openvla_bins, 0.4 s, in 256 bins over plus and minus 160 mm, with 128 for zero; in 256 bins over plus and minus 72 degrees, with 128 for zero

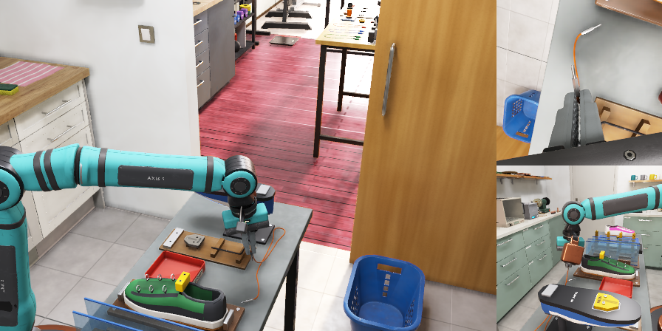R 5 218 1380, 13 86 50, -98 20 -9, 4. Camera 1851, 0 -87 -50

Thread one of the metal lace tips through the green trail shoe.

125 109 113 126 121 116 0
